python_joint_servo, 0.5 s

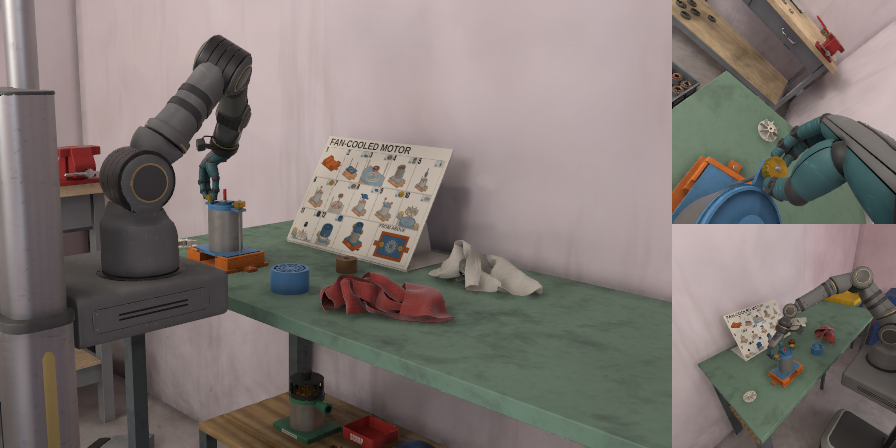R joints 7 39 53 93 -8 35 -43, 433 333 155, -1 -3 -100, 17 98 -3, 18, tips 12 24 104, 20 54 105, 6 54 105. Torso joints 591. Base. Camera -620 -1223 463, 67 72 -20, 73 -68 1
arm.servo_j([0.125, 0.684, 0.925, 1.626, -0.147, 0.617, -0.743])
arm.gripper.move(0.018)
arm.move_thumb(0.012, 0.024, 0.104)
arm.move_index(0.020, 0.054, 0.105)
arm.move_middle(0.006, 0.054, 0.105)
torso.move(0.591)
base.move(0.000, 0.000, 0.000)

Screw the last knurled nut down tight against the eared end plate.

arm.servo_j([-0.768, 0.366, 0.013, 1.809, -0.549, 0.438, 0.823])
arm.gripper.move(0.003)
arm.move_thumb(0.014, 0.039, 0.099)
arm.move_index(0.019, 0.047, 0.103)
arm.move_middle(0.005, 0.046, 0.102)
